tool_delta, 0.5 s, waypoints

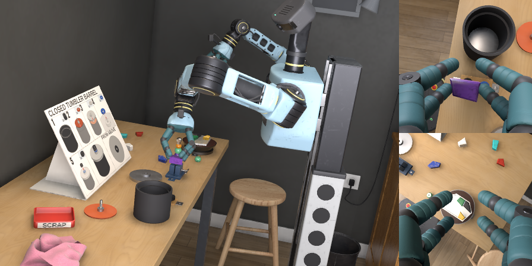R 81 388 2144, -50 85 -19, -36 0 93, 29, tips 19 -23 131, 19 22 131, -19 23 131, -19 -23 131. L -7 551 1551, -3 84 -54, -100 1 7, 18, tips 19 19 130, 19 -15 129, -19 -24 131, -19 24 131. Base. Camera 719, 3 29 96, 99 -12 0

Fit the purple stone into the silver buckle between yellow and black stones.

R500500500501500499501i500501500m500500500r500500500 L485498509504499495501t500502500i500500499m500507498r500492498 B500500500
